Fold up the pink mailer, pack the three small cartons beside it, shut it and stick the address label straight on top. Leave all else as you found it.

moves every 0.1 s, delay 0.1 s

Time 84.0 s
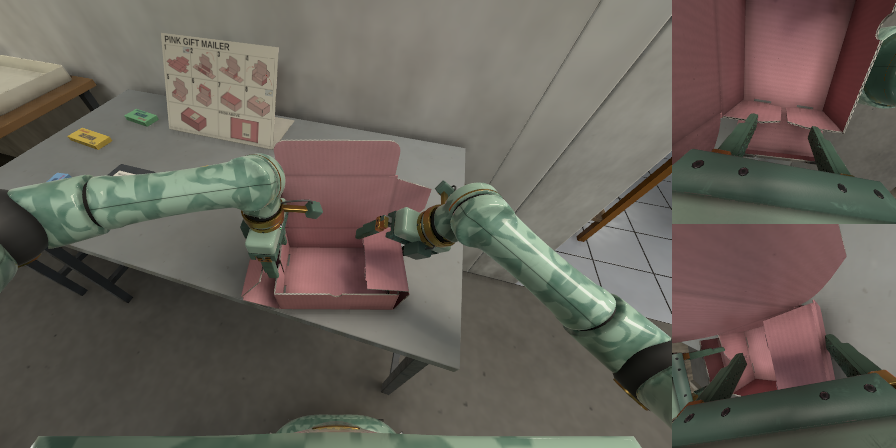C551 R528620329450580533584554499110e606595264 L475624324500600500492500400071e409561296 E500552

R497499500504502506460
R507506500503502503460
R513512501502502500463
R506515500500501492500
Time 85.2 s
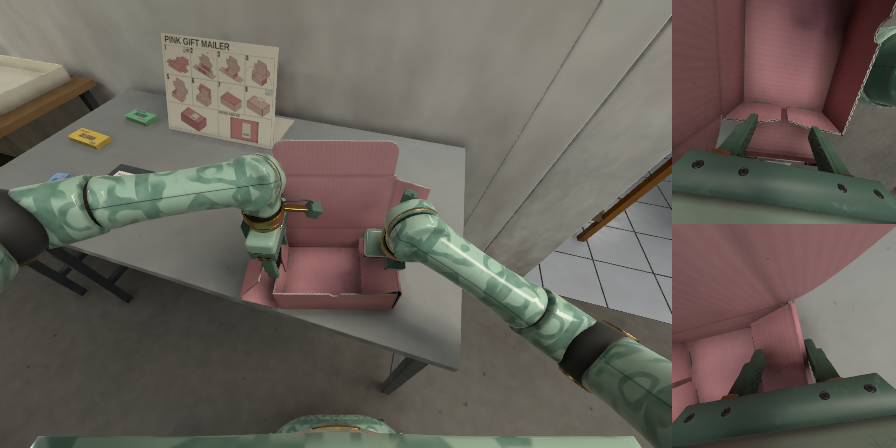C552 R530631329496592539600504500048e593599270 L475624324500600499492499400071e409561296 E500552

R507515501500500489490
R509514500500500492488
R509511500500500495490
R509509501500500497490
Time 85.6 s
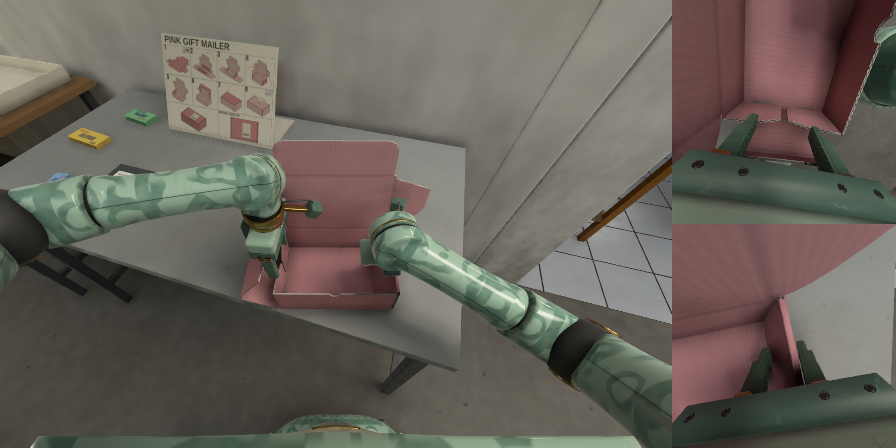C552 R533637328510591540599489500028e589600271 L475624324500600499492499400071e409561296 E500552

R509507501500500499472
R506503501
hold
hold
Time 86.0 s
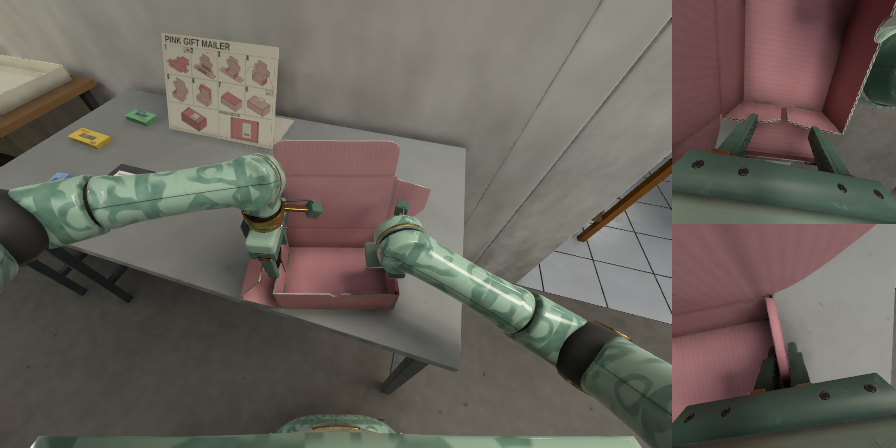C551 R535639329509591540600490501013e592599270 L475624324500600499491499400071e409561296 E500552

R505502501
hold
hold
hold
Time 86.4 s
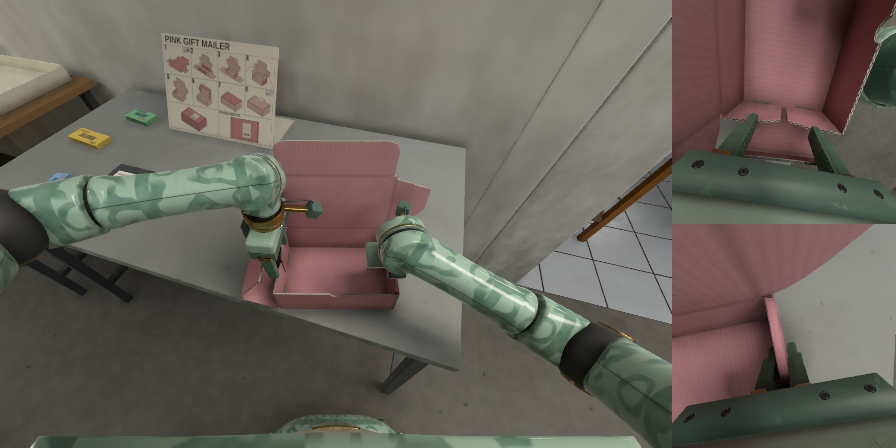C551 R535639328507591540600492501012e593599270 L475624324500600499491499400071e409561296 E500552

R504503502500501495506
R503506501500502495500
R502509501500502496506
R502513501
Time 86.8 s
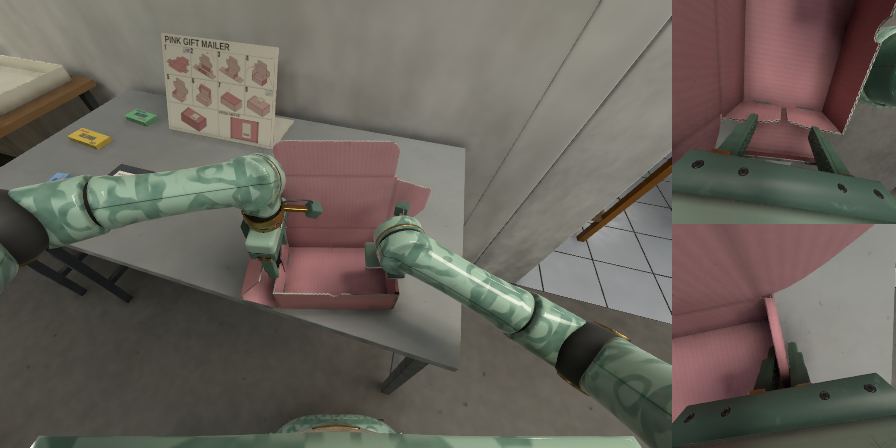C551 R535639329509591540599490500014e592600270 L475624325500600499492499400071e409561296 E500552

R502516501499501498506
R502518501
R502517501500501497500
R502517501501501497506
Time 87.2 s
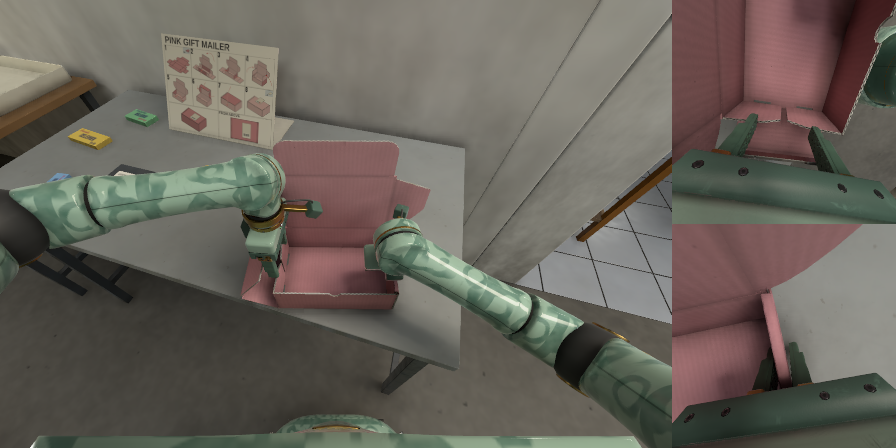C551 R536642329509592539599490499016e591600270 L475624325500600499492499400071e409561296 E500552

R501517501
R501517501501500498500
R500501502500500500500 L500501502500500500500
hold
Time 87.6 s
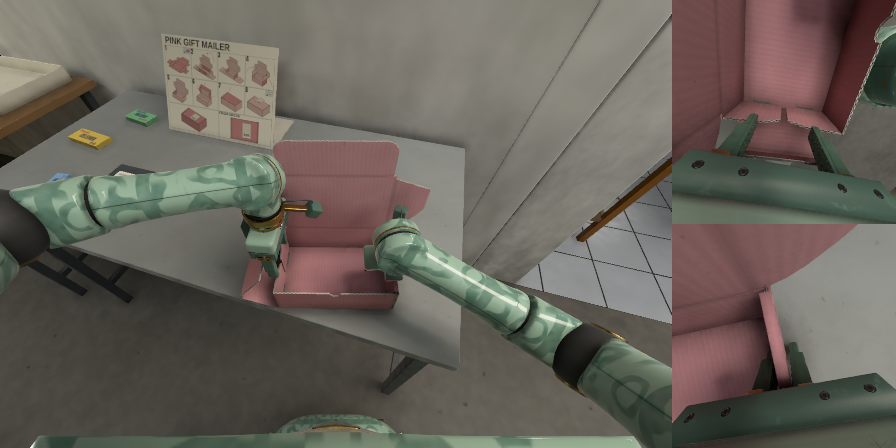C551 R536643329509592537600490499016e591600270 L475624325500600499492499400071e409561296 E500552

hold
hold
R501502500501500498506
R501502500501500498515
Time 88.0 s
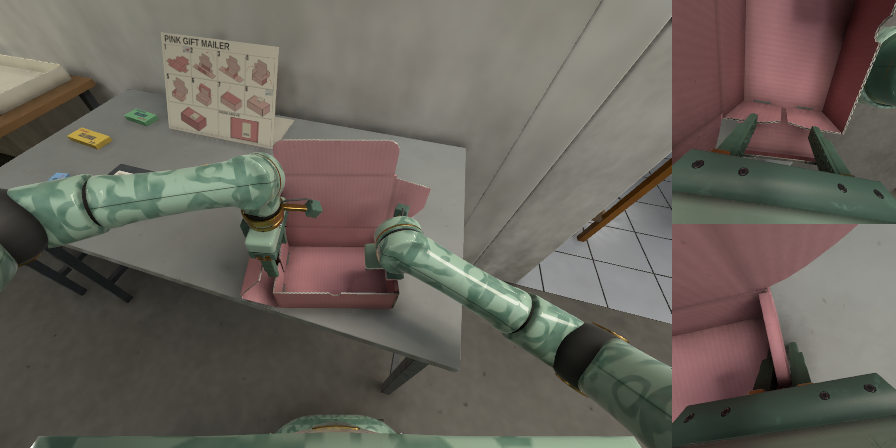C552 R535642328508593537600491500015e591600270 L475624325500600500492500400072e409561296 E500552

hold
R500502500
hold
hold
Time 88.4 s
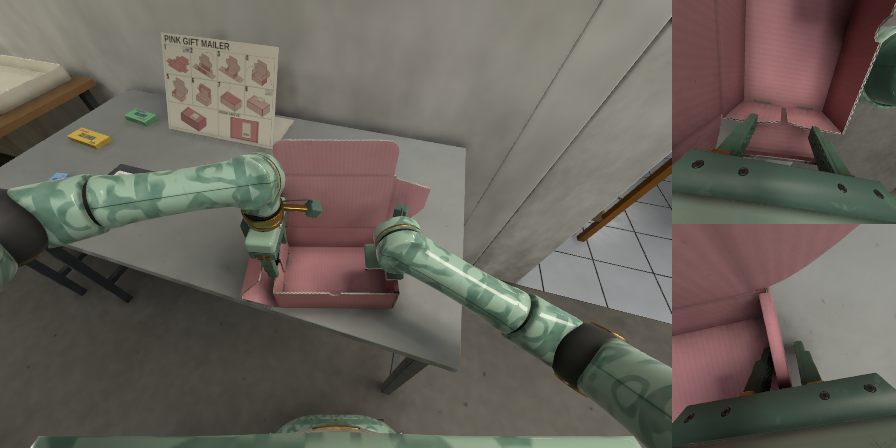C552 R536642328510592537599490500030e591600270 L475624325500600500492500400072e409561296 E500552

R500500500
R499499500
R499499500501500500503
hold
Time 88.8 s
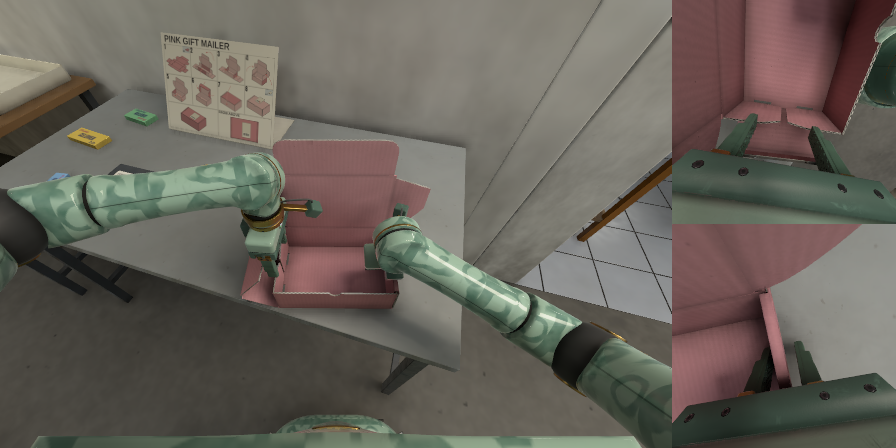C552 R536642328510592537599489500030e591600270 L475624325500600500492500400072e409561296 E500552

hold
hold
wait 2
R500495500
R500492500
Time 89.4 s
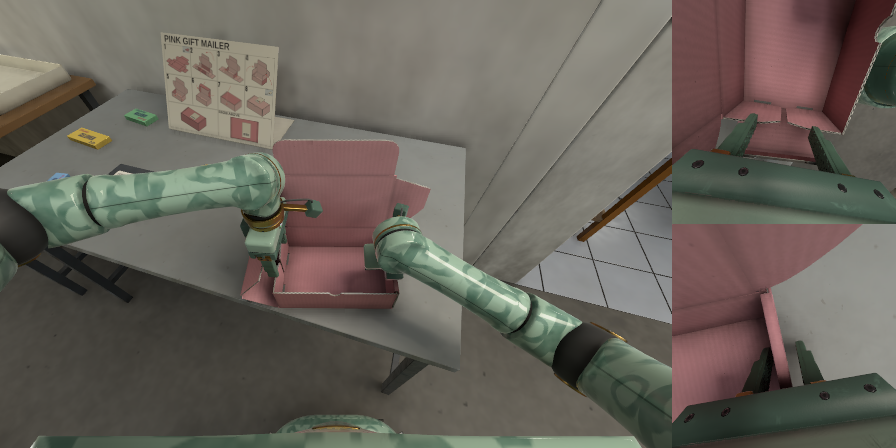C552 R536641328510592538599490500033e591600270 L475624325500600500492500400072e409561295 E500552

R500494500
R500498500501500500500
hold
hold
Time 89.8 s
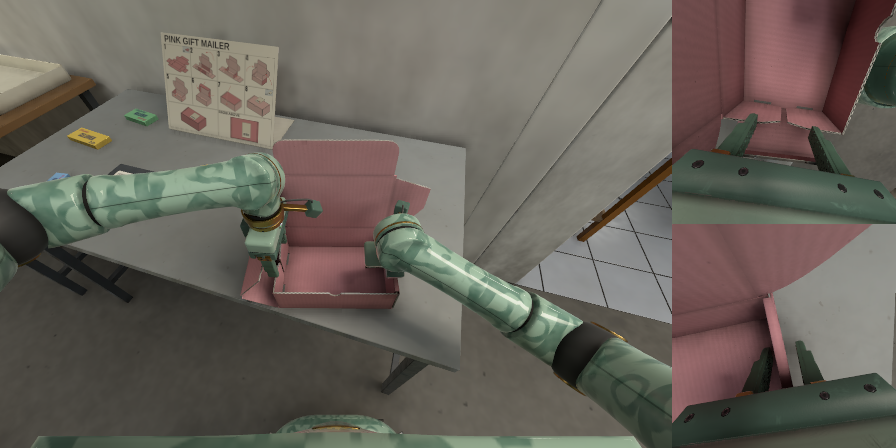C552 R536639329510592538599490499033e591600270 L475624325500600500492500400072e409561295 E500552

hold
hold
R500500499
R501500498
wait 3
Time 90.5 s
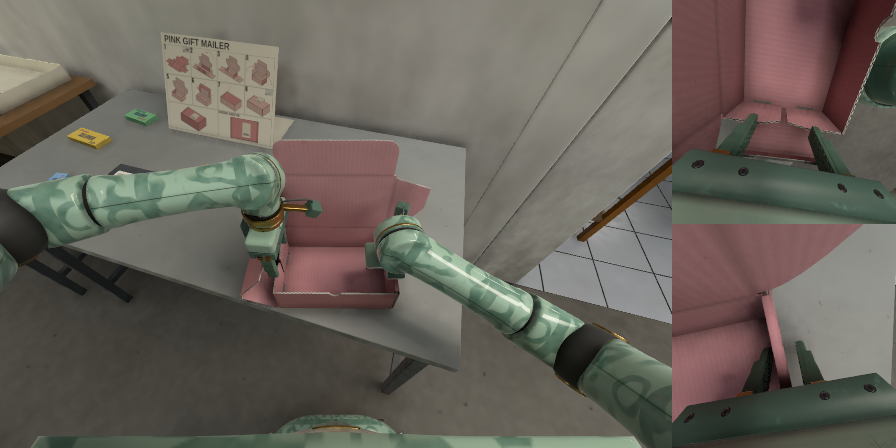C552 R536639328510592538599490500033e591600269 L475624325500600500492500400072e409561296 E500552

L501492499
L502481499
R500499500 L506469498499496499500
L509464496499491498500
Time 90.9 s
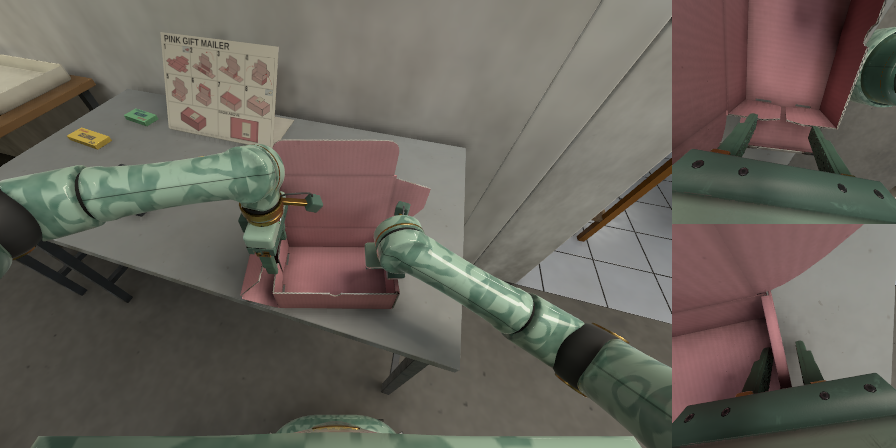C552 R536639328510592538599490500033e591600269 L475618324500600499493499400072e409559296 E500552

L505471496499484496500
L498481496498477494538
L493488498498474493500
L492491500498474493500
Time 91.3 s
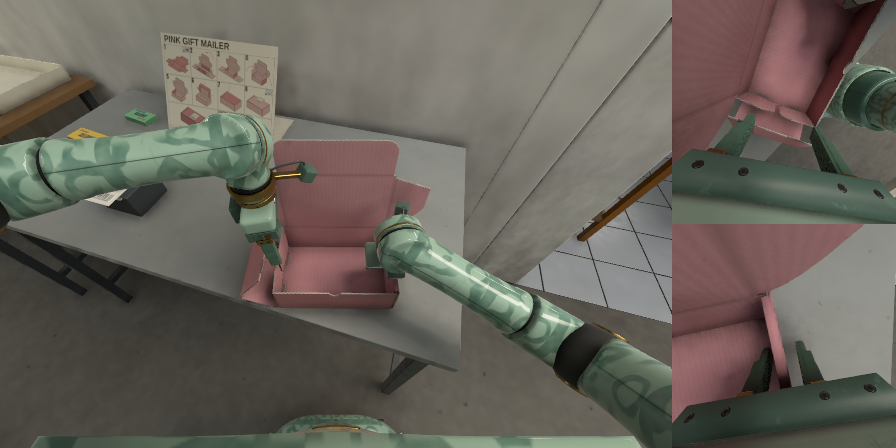C552 R536639328510592538599490500033e591600269 L476607322508600499521497402092e406551297 E500552

L494494501498474493500
L496497502498474493500
L496500502497474493500
L495500503498474493500
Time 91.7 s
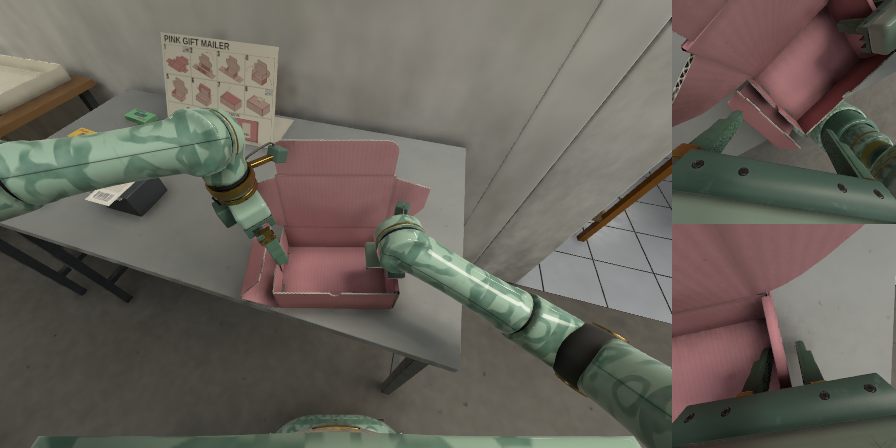C552 R536639328510592538599490500033e591600269 L474605323519598501557490419110e399550292 E500552

L494500504498474494500
L495501504498474493500
L495501504498474493500
L494501505498474493500
